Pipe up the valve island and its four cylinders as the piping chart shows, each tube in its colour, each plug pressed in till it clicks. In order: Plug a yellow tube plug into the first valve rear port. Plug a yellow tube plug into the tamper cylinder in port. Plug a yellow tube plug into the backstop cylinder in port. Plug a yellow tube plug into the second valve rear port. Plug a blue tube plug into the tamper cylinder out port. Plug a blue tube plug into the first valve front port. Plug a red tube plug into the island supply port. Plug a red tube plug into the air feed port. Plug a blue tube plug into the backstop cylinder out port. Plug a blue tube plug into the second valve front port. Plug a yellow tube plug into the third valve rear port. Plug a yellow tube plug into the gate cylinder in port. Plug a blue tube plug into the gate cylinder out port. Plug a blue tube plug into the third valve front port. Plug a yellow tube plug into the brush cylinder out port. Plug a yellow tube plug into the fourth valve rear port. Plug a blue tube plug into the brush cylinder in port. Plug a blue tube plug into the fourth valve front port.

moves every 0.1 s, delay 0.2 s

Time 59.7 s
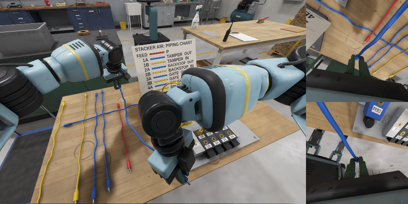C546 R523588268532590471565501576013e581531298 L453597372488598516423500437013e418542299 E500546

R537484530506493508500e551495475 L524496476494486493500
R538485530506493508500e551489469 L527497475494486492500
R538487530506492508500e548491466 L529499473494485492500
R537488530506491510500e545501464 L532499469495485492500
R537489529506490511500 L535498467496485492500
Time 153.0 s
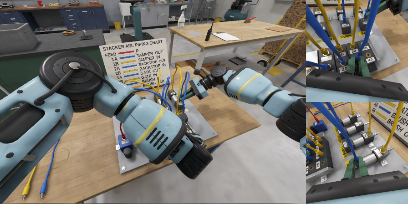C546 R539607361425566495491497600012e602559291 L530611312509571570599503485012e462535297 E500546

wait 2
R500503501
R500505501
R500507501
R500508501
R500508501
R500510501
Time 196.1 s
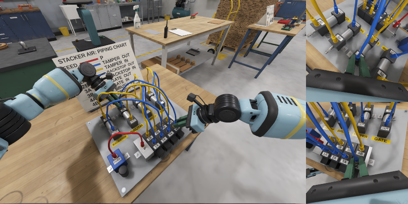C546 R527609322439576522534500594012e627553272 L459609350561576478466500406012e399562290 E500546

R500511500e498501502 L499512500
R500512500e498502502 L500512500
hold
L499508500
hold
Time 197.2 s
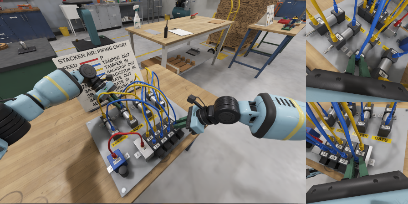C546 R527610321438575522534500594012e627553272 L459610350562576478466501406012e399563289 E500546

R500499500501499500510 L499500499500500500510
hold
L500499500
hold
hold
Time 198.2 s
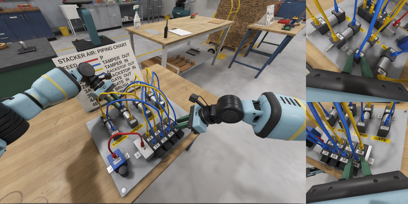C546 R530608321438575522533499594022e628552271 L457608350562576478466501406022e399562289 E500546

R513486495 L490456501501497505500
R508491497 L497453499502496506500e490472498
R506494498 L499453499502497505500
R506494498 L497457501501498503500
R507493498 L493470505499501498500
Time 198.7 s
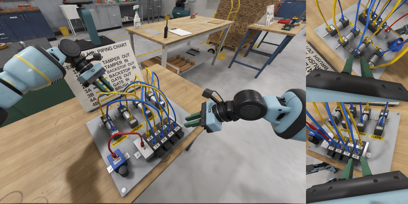C546 R537600318438575522533499594022e634549263 L451585352556581484471501404022e394551288 E500546

R506492498 L489484508497504494500
R506493499 L487494507497505494500
R506493499 L489496505498504495500
L494498502499502497500
R501499499
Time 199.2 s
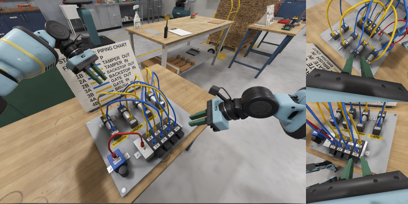C546 R541596317438575522533499594022e636547259 L446573354560577479467500406022e398544291 E500546

hold
hold
hold
hold
hold
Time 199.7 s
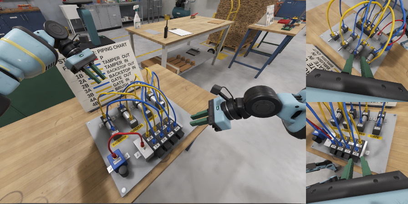C546 R541595316438575522533499594022e637547259 L445573355561576478466500406022e399544292 E500546

hold
hold
hold
hold
hold
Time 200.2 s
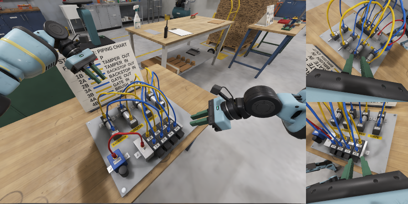C546 R541595317438575522533499594022e637547259 L445573355561576478466500406022e399544292 E500546

done
